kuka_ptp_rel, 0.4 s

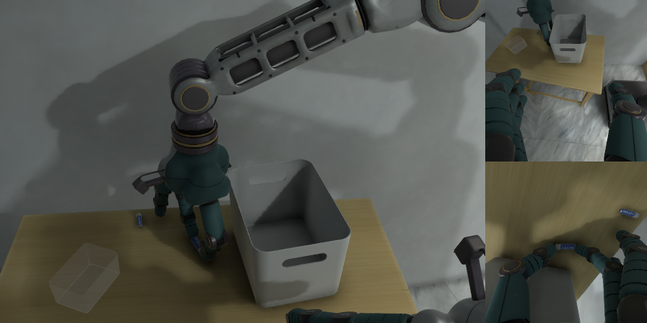R joints 5 72 -9 38 -12 66 71, 930 -314 31, 2 -1 -100, 27 -96 1, 43, tips 0 -38 232, 37 126 232, 0 33 234, -37 126 232. L joints 13 39 -3 91 39 59 -37, 750 137 243, 11 -76 -64, -99 -8 -7, 202, tips 0 120 232, 37 -117 234, 0 -117 234, -37 -117 234. Torso joints 44. Camera 1027 523 810, -18 -80 -57, -97 23 -1

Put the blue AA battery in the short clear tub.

R: PTP_REL {A1 1.12, A2 -0.95, A3 3.55, A4 1.76, A5 -0.91, A6 -4.42, A7 -13.90}
R: GRIP(29.0)
